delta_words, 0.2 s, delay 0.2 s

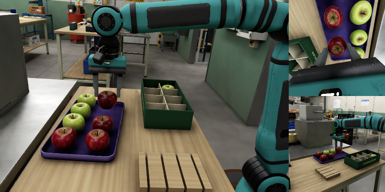R -100 270 649, 0 100 0, -100 0 -9, 60. Camera 1238, 3 39 92, 100 -8 0

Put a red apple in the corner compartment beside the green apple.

R right 44 up 48 away 69 cw 15 close 2
